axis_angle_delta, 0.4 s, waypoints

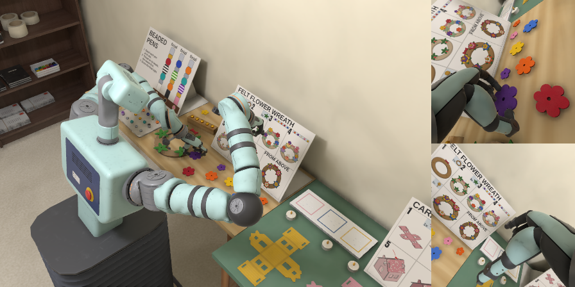R 436 -282 360, 0 0 -100, 100 0 0, 61, tips 13 -11 103, 13 89 104, 5 37 63. L 443 41 48, 2 -3 -100, -68 73 -4, 25, tips 13 -14 90, 13 -66 92, 5 -36 58. Base. Camera -312 -992 1253, 48 57 -66, 77 -64 0

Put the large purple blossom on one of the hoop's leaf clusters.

right position: 0.0 0.1 0.0; rotation: -0.95 -0.13 -0.28 0.1; gripper: 6.1; thumb: 0.0 0.0 0.0; index: 0.1 0.0 0.0; middle: 0.0 0.0 0.0
left position: -0.2 15.1 0.0; rotation: 0.10 0.03 0.99 4.6; gripper: 2.3; thumb: 0.0 -0.1 0.0; index: 0.0 0.1 -0.1; middle: 0.0 0.0 0.0
base: 0.0 0.0 0.0
